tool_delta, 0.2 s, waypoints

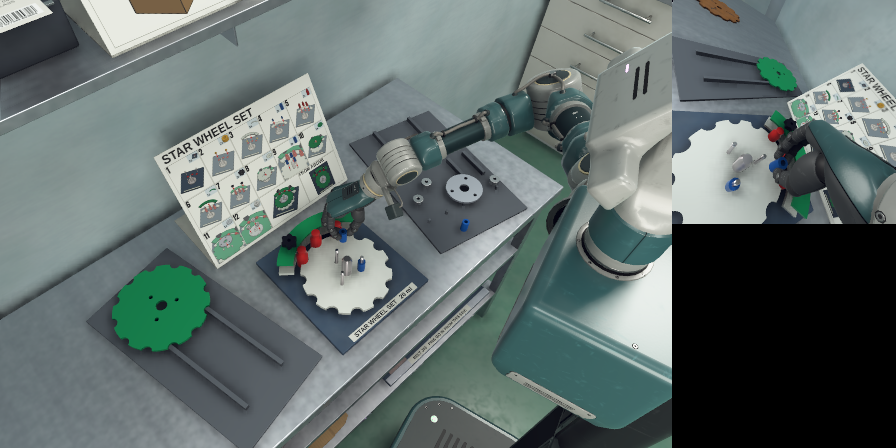R 22 916 655, 0 100 -3, -100 0 -5, 9, tips 15 34 124, 24 58 125, 6 59 125, -10 43 56, -22 42 51. Base. Camera 1812, 0 80 59, 100 -1 0

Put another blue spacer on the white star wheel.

R516513504500500491491t502509497i499494498m500496499r500500500l501499500 B500500500
